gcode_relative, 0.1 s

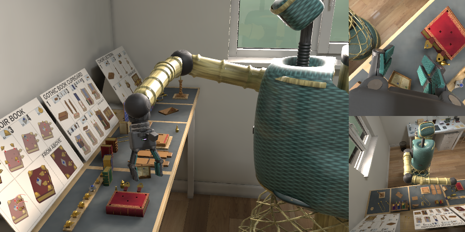R 466 418 44, -26 26 -93, 69 72 1, 70. Base. Camera -57 1329 658, 39 -85 -36, -91 -42 -1

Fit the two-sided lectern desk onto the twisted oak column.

G91 G1 X2.9 Y-2.7 Z10.4 A0.2 B0.1 C-0.3 S70.3
